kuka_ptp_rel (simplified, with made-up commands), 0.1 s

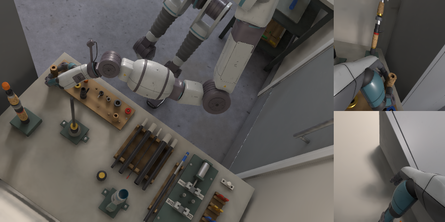R joints 90 62 -21 137 -121 78 -72, 585 -191 1483, 54 72 -43, 84 -48 25, 119, tips 21 -14 152, 30 130 154, 6 130 155. L joints 45 21 -61 105 -2 -45 98, 610 -194 773, 11 -74 -66, -99 -13 -3, 10, tips 24 -35 133, 27 -77 135, 9 -54 82. Torso joints 487. Camera 930 294 1957, -41 -4 -91, -62 74 25

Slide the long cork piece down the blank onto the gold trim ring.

L: PTP_REL {A1 0.24, A2 0.06, A3 0.14, A4 0.63, A5 0.44, A6 -0.68, A7 -0.23}
L: GRIP(0.0)
